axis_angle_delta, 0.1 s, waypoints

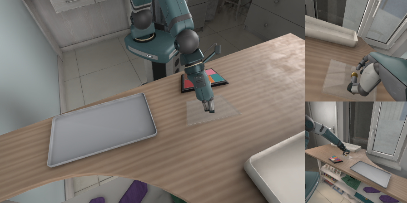R 345 525 34, -19 30 -93, 84 55 1, 13, tips 18 27 106, 18 67 107, 6 44 74. Base. Camera 735 601 530, -46 -42 -78, -58 81 -9

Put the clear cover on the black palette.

position: 0.0 0.1 -1.8; rotation: 0.86 -0.24 0.45 0.2; gripper: 1.3; thumb: -0.1 0.0 0.1; index: -0.1 0.0 0.1; middle: 0.0 0.0 0.0
base: 0.0 0.0 0.0
